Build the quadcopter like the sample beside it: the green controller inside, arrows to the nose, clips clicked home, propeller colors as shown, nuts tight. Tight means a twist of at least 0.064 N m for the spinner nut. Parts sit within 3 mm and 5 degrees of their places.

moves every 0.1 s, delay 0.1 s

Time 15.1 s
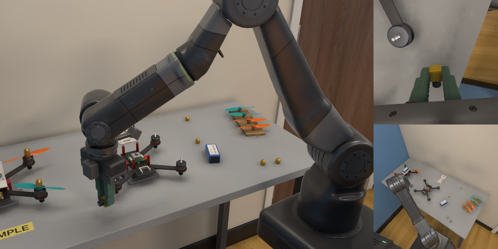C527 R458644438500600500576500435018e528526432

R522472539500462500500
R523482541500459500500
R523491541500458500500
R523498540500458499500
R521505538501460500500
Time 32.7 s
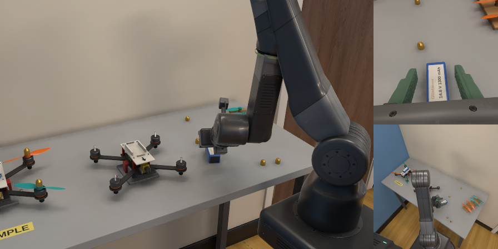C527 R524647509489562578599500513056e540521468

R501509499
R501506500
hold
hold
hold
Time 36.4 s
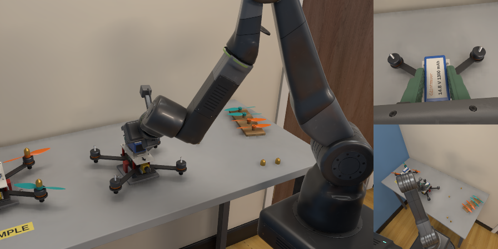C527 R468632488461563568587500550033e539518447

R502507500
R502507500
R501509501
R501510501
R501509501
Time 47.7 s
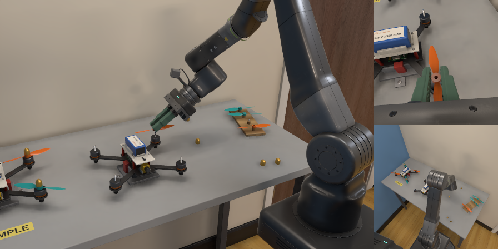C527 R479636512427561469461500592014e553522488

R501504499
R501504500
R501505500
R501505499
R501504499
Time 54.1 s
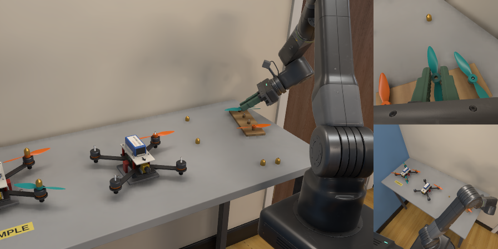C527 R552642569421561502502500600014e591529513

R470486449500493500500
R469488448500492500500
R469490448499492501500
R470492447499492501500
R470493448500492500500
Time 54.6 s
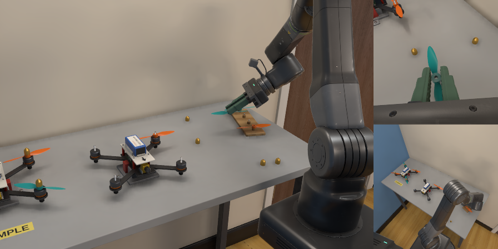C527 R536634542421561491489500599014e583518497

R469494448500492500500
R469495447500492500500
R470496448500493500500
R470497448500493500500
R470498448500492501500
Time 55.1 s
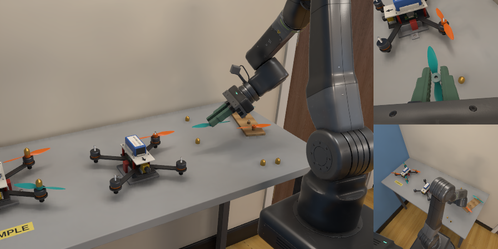C527 R520632513423561480475500597014e576512482

R470499448500492501500
R471500450499493500500
R473502454499493500500
R477504461500494500500
R484507473500496500500
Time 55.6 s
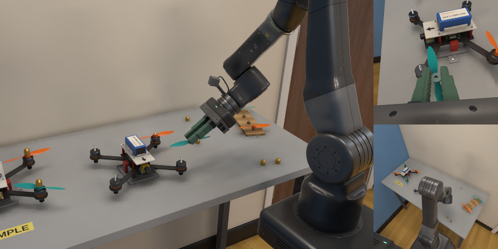C527 R504632485427561470462500593014e569510471

R491508484
R496506493
hold
hold
hold
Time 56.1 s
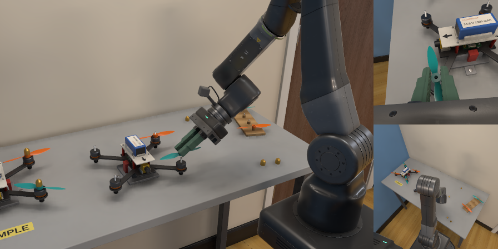C527 R499635477428561467459500591014e564511470

hold
hold
R502500501
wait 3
R501501499
R501502499
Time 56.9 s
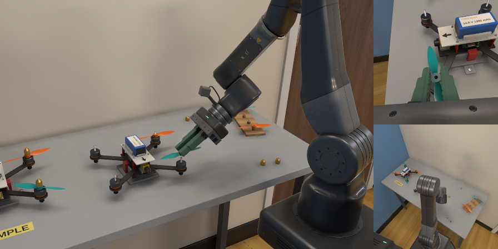C527 R500635477428561467459500591014e564511471

R501503499
R500504499
R500505499
R501505500
R501504500
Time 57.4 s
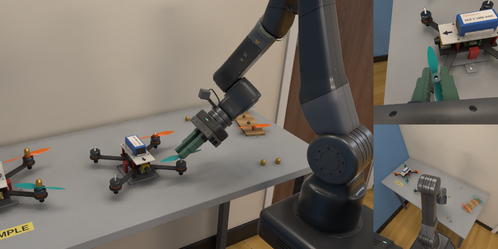C527 R500637477428561467459500591014e563512473

R501504500
R501505500
R501505500
R501504500
R501504500
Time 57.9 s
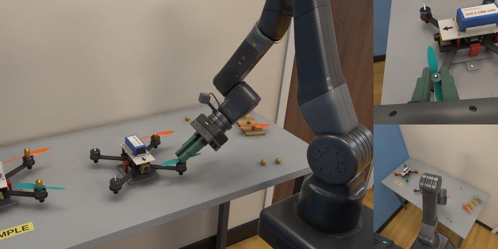C527 R500640477428561467459500591014e560514476

R501504500
hold
hold
R500500500500500500500
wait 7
R500500500500500500520
hold
hold
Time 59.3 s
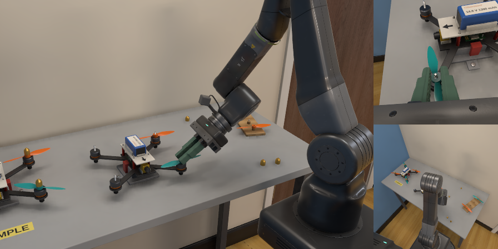C527 R500641477427560467459500591014e559515477

hold
hold
hold
R501499499
R501496499
R501491500
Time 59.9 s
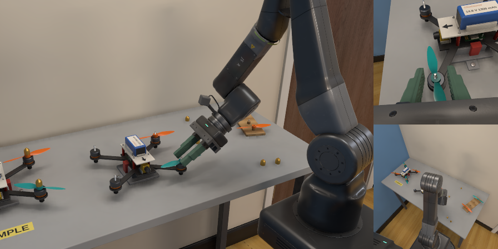C527 R500641477427560467459500591034e559515477

R504487507506495501500
R509484518515488503500
R515486530524479503500
R520491539531470502500
R523497544534463499500
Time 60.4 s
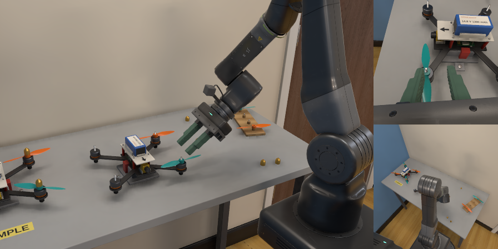C527 R503635484431565467444481580034e566511472

R524500546534460496500
R525502547531459494500
R526503547529458491500
R526504548527456488500
R526505548524455485500
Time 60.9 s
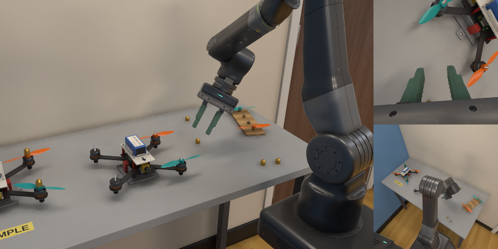C527 R516634510461587471409459500034e567511474

R528505549520455482500
R528505550517455480500
R529505551514455477500
R529504552511456474500
R530504554507457472500
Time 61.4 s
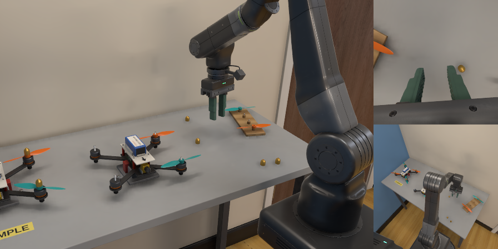C527 R531637538510599492439500421034e558517482

R530504555503457469500
R530504557500459467500
R530505558498462465500
R529506555496468467500
R524506549495476472500
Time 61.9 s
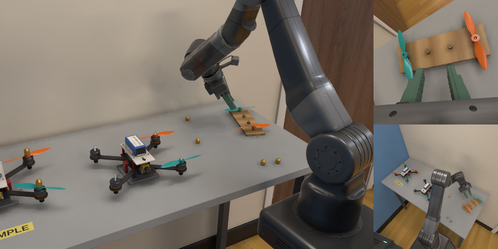C527 R546638569557578524519516403034e546530497

R519506538497484480500
R514507526499491489500
R508505514500497495500
R503502505500499498500
hold
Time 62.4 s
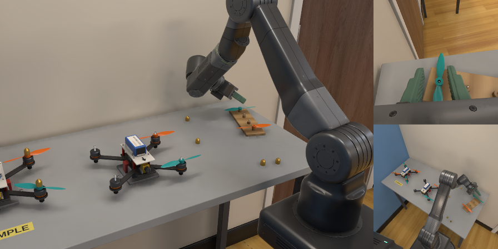C527 R555642588572559537546500411034e543542510

R501500499
hold
hold
R502507498500501500500
R504514497
R504515497
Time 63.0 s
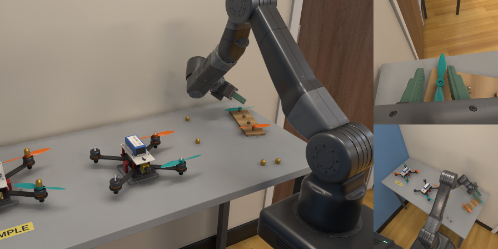C527 R555643588572559537546500411034e543543511

R503512498
R502508498
R501505499500501500500
hold
R500500499
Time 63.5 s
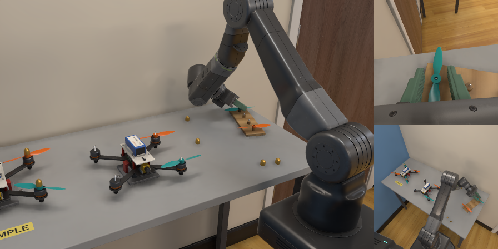C527 R556649587572559536545500411034e542546513

hold
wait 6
R500499499500500500476
hold
hold
R501499499
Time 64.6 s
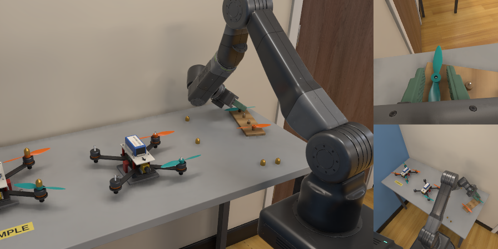C527 R556649587572559536545500410021e542546513

hold
hold
R500496499500500500495
R500489499
R495482495500498500500
R485477487501495500500
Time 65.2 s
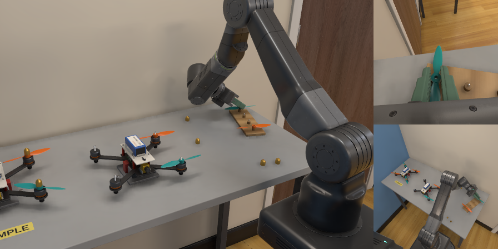C527 R556647587572559536545500411014e542545512

R473475477501491500500
R461476469500487500500
R453480463500484500500
R450483461500483500500
R450486461499482500500
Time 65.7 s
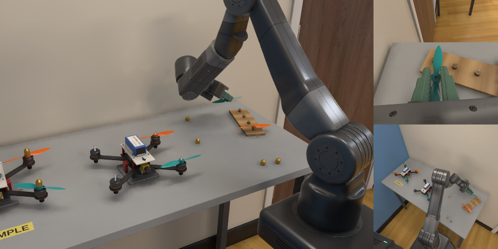C527 R539635573564558550562500421014e539533496

R450489461499482500500
R450490460500482500500
R450491460500482500500
R449492460500482501500
R449493460499481501500
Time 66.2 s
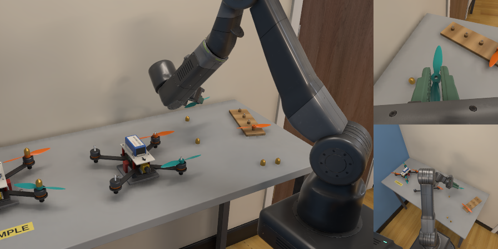C527 R511629551543558569585500447014e535527476

R449494459499481500500
R448495459500482500500
R448497459500482501500
R448498459500481501500
R449498459500481500500
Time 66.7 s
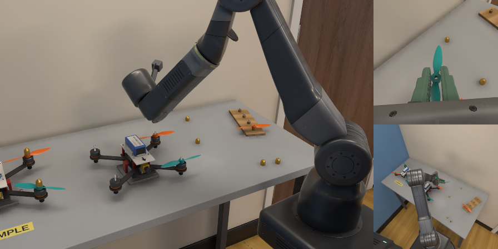C527 R483626528517559579598500479014e530525460

R449500458499481500500
R448502458499481501500
R449505458500482501500
R452508461500483500500
R458512465500485500500
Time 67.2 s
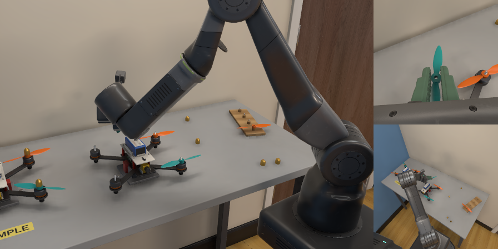C527 R454627504488559580599500514014e524528448

R469514474500489501500
R482516485500494501500
R492513493499497500500
R498506498
hold
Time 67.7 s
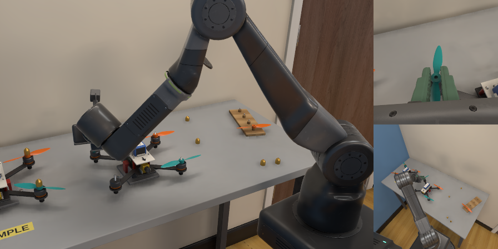C527 R439635491475559577595500531014e517535443

hold
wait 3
R501499501
hold
hold
hold
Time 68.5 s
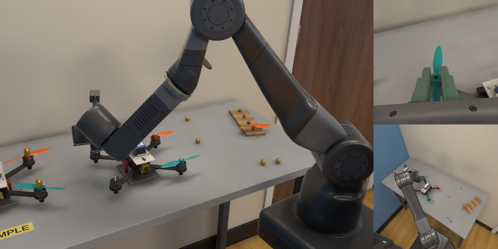C527 R439635492475559577595500531014e517535443

R502500500
R502501500
R502503500
R501504500
R501504500
R501504500
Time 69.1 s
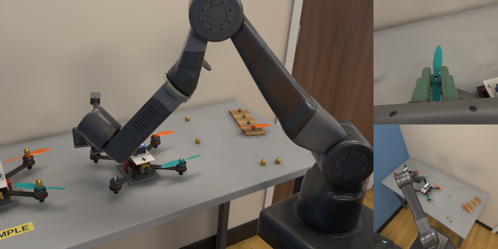C527 R439637492475559577595500531014e516536443

R502504500
R502504500
R501504500
R501504500
R501504500
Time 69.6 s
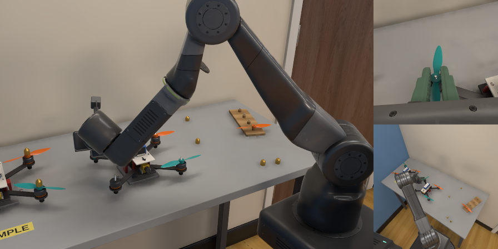C527 R440640492475559577595500531014e515537443

R501504500
R501503500
hold
hold
R501499500
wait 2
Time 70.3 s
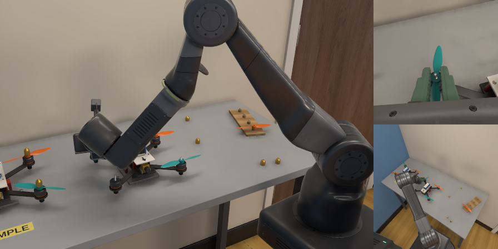C527 R439641492475559577595500531014e514538444

hold
R501499500500500500520
hold
hold
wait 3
R501497500
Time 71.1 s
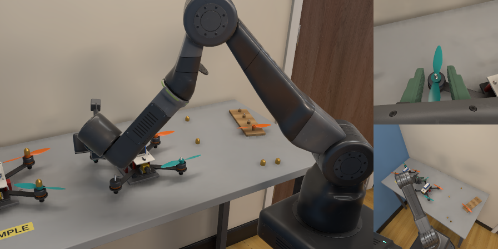C527 R439641492475559577595500531034e514538444

R502492500
R506486502500501501500
R515479507500505500500
R529475514500509500500
R546479521500515500500
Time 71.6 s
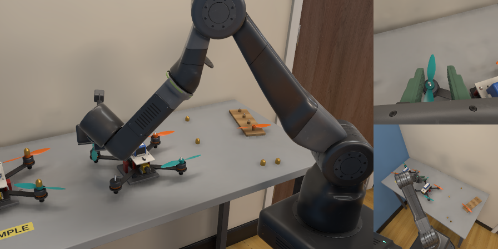C527 R444634494479559578596500527034e517534444

R557484527500520500500
R561490529500522500500
R563495529500523500500
R563498529500523500500
R563500529499523500500
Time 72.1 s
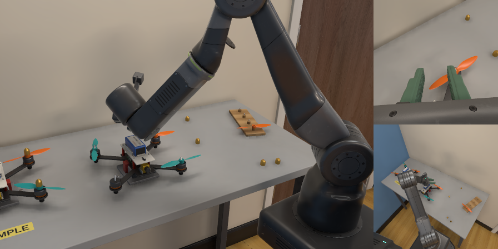C527 R475628509508559580599500489034e528526449

R563501528499523500500
R563503528500523500500
R562505527500522500500
R562506527500522500500
R562506527500522500500
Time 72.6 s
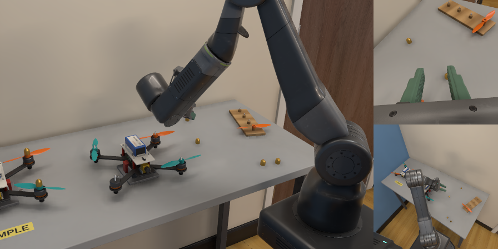C527 R508630525540561569586501450034e534522460

R562507527500522500500
R561509526500521500500
R560511525499520500500
R559511526499519500500
R557512525500518500500
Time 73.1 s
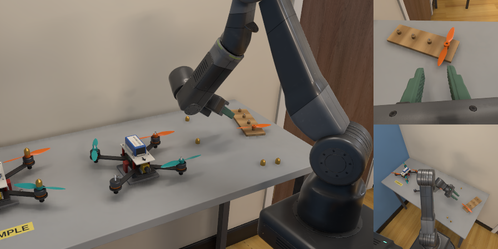C527 R541635540563561547560500420034e540523475

R551513522500515500500
R541512518500511500500
R529510513501506500500
R518508508501503500500
R509503503
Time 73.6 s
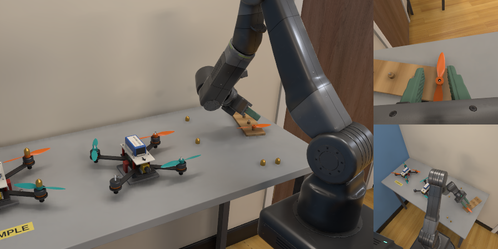C527 R563641551571562533542500409034e546527491

hold
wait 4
R500500499
hold
R500500499
hold
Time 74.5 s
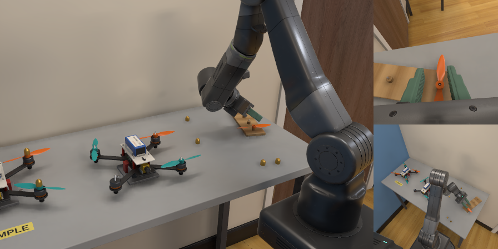C527 R564642551572561533541500409034e546527493

hold
R501507498
R501514496
R501515496
R501512497
R501508498499501500500
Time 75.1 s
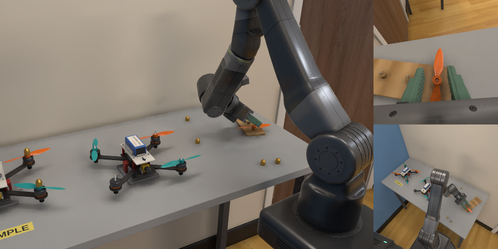C527 R564647550572561533541500409034e544530495

R501505499
R501502500500500500500
hold
hold
R500499499500500500476
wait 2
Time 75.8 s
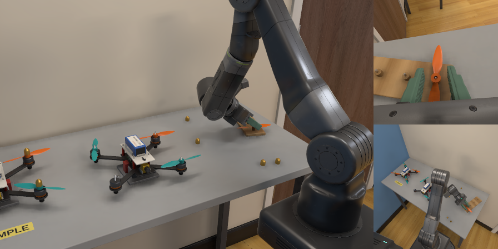C527 R564649550572561532541500409034e542532496

hold
hold
hold
R501496500
R501490500500500500495
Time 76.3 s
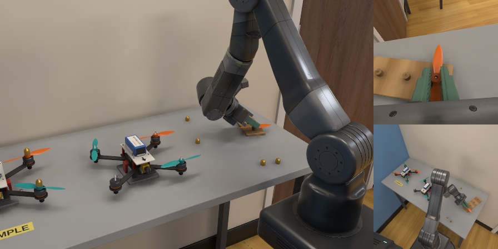C527 R564649550572561532541500409014e542532496

R496483495500498500500
R487477488500494500500
R476474479500489500500
R466476470500483500500
R459479464500479500500
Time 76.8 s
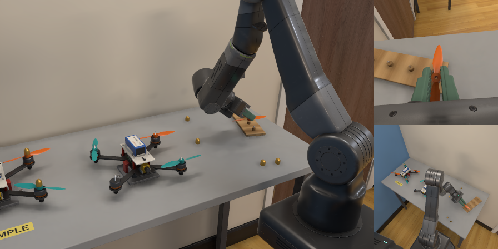C527 R556638544567561541552500415014e545525486

R457482462500477500500
R456485462500477500500
R455487462500477501500
R454489461499476501500
R453490461499475500500
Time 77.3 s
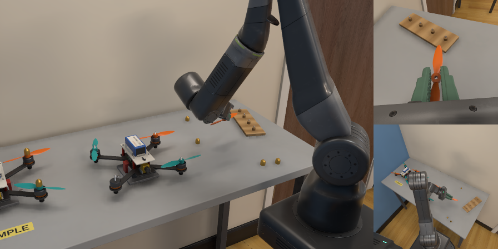C527 R532629522543561566584500445014e546516462

R453492460500476500500
R453493460500476501500
R452494460499475500500
R452495459499475500500
R452496458500475500500
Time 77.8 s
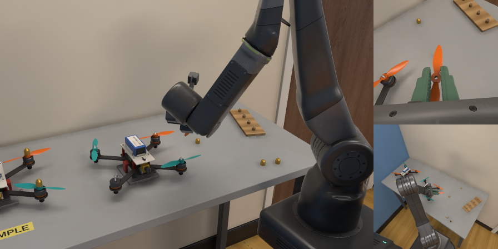C527 R506625500509561578599499489014e549513446

R451498458500475501500
R451499458499475501500
R451501457499475500500
R452504457499475500500
R452507456499476500500
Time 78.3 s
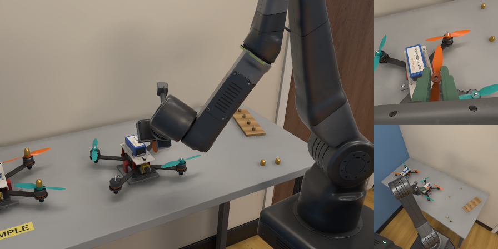C527 R480625475473561574594499535014e547514437

R456510459499478501500
R462515465500481501500
R472518475500486500500
R483519486499492500500
R493515494
